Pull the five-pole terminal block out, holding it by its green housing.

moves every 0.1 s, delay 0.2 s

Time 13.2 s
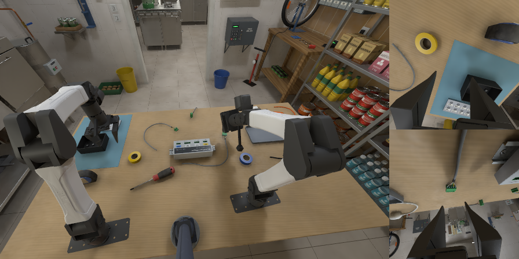C548 R544640383474570566409504460046 L402637351502600500402501480075

R500482498500498500500
hold
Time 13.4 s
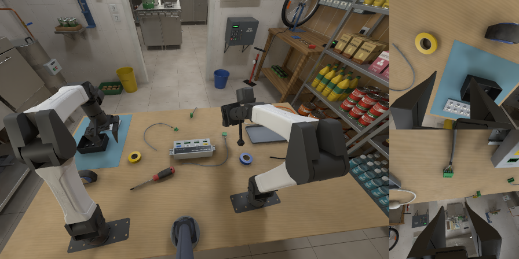C548 R544634385473568568409505459046 L402637351502600500402501480075

hold
hold
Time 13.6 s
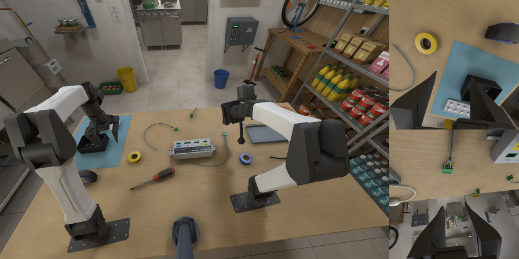C548 R544633385473569567409505459046 L402637351502600500402501480075

hold
hold
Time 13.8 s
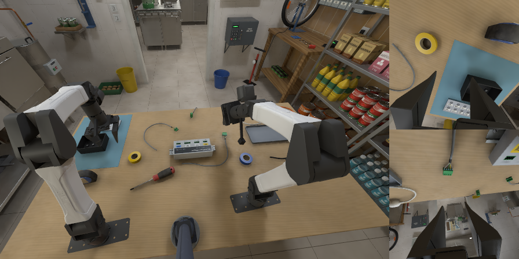C548 R544634384473570566409504459046 L402637351502600500402501480075

hold
hold
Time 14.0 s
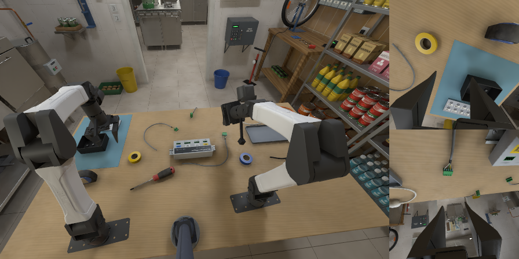C548 R544634384473570566409504459046 L402637351502600500402501480075

hold
hold
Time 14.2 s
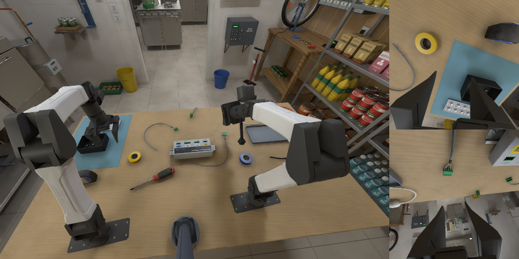C548 R544634384473570566409504459046 L402637351502600500402501480075

hold
hold
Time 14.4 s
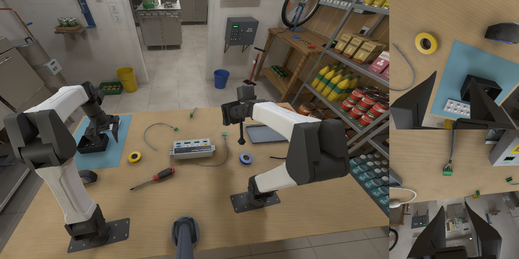C548 R544634384473570566409504459046 L402637351502600500402501480075

hold
hold
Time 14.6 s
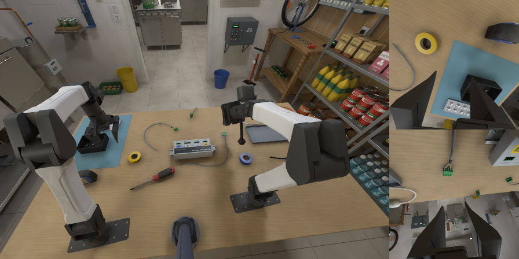C548 R544634384473570566409504459046 L402637351502600500402501480075

done
